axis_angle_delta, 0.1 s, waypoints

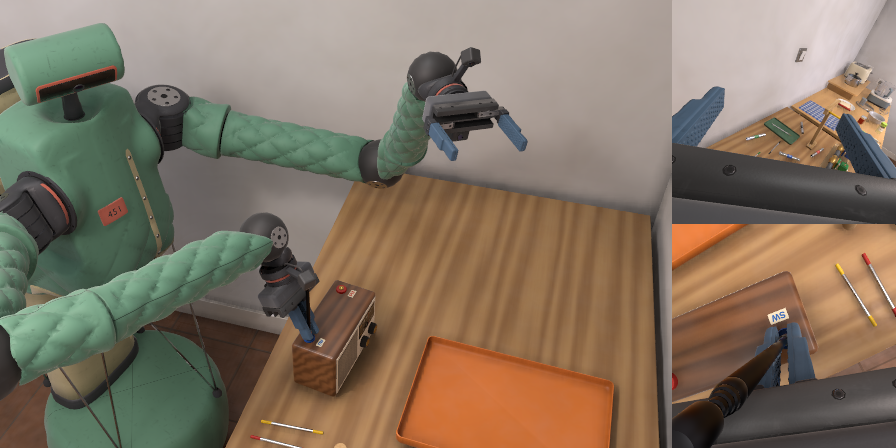R 695 -122 141, 44 -4 -90, -10 -100 -1, 9. L 937 31 536, 72 -69 -7, -68 -73 7, 110. Base. Camera 1190 -929 1171, -37 68 -63, 88 47 0

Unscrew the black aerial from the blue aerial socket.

right position: 0.0 0.0 0.0; rotation: 0.00 0.00 1.00 11.2; gripper: 0.0
left position: 0.0 0.1 0.0; rotation: -0.70 -0.71 0.09 0.1
base: 0.0 0.0 0.0
